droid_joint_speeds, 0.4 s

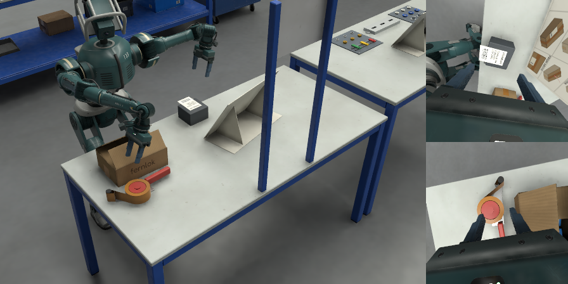R joints 107 12 -119 43 97 -96 -67, 629 -250 187, 3 -42 -91, -100 -5 -1, 55. L joints 111 84 -83 113 117 -106 -54, 339 354 253, 0 -25 -97, 100 -1 0, 94. Torso joints 309. Base. Camera 2062 -1026 1468, -61 52 -60, 65 76 -1

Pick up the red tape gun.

[0.00, 0.01, 0.00, 0.01, 0.00, 0.00, 0.00, 0.50, 0.00, 0.00, 0.00, 0.00, 0.00, 0.00, 0.00, 0.14, 0.000, 0.059, 0.094, -0.091]
